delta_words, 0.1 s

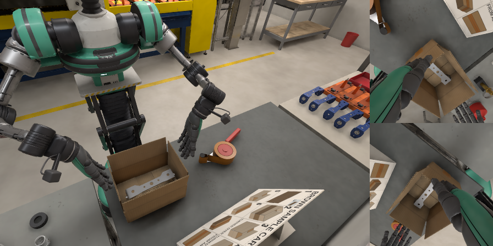R -169 526 342, 87 28 41, -21 96 -20, 29, tips 55 104 74, 27 143 97, 4 153 102, -18 147 95, -39 122 86. L -8 531 428, -84 27 -47, -27 -96 -7, 30, tips 57 -104 74, 27 -143 97, 4 -154 102, -18 -145 97, -40 -122 85. Base. Camera 796, 5 70 71, 100 -7 0

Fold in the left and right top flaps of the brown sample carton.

R right 31 down 9 away 16 tipnear 1 tipleft 2 close 1t500500500i500500500m500499501r500500500l500499501 L left 32 down 9 near 17 tipaway 1 tipright 3 close 1t498499500i500500500m500500500r500501501l500500500 B500500500
